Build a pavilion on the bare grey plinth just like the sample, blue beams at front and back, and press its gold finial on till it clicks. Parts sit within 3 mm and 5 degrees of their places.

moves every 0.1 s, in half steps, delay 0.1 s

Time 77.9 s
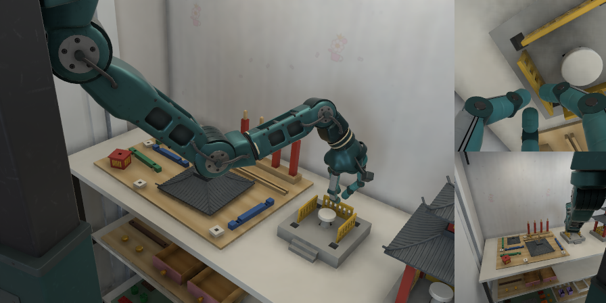C530 R571662476508599509402506520014t500492653i517510653m484509652e489618450

Ri497498501m497502500
Ri497498500m497502500
Ri497498500m496502500
Ri496498499m496502500
Ri496498499m496502500
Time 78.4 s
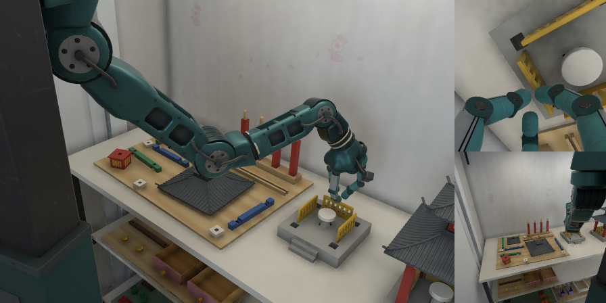C530 R571662476508599509402506520014t500492653i512507654m479512652e489618450

Ri496497499m495503500
R499496502m495503501
R492478512502496496500m495503501
R483458525505492489500m495503501
R469452545509486482500m495503500
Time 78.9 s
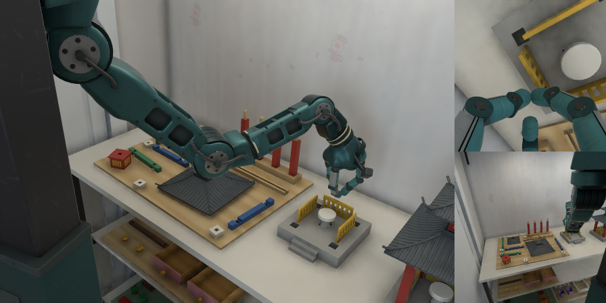C530 R570659478510599511402508518016t500492653i508505653m473516652e488619450

R458452562512480477500
R454456569513476475500
R454460569513476473500
R456464570513476473500
R456464570515476474500
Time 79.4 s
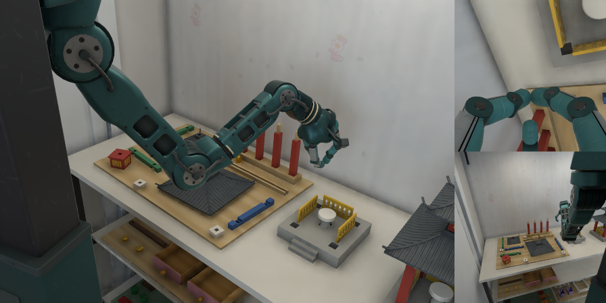C530 R558645497531591527405532500019t500492653i508505653m469518652e473629452

R454464569515476474500
R455466567513478473500
R460472563512480477500
R467484553512482481500
R479506532508488488500
